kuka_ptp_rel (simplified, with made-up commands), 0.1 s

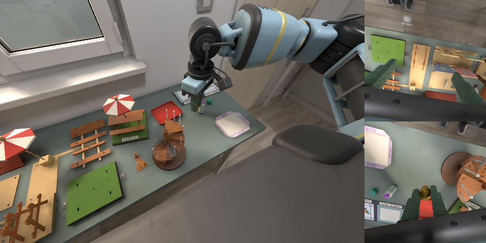R joints 129 49 -95 114 -81 91 -144, 457 -219 203, -1 0 -100, -48 88 0, 21. L joints 40 113 5 130 119 -89 38, 324 389 291, 1 0 -100, 0 100 0, 110. Torso joints 403. Base. Head -26 51. Camera 183 -33 522, 56 -27 -78, -43 -90 0

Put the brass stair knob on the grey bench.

R: PTP_REL {A1 -1.07, A2 0.29, A3 -2.40, A4 -0.20, A5 -1.88, A6 -2.37, A7 0.67}
R: GRIP(12.3)
L: PTP_REL {A1 -0.05, A2 0.01, A3 0.02, A4 -0.04, A5 -0.01, A6 0.01, A7 -0.02}
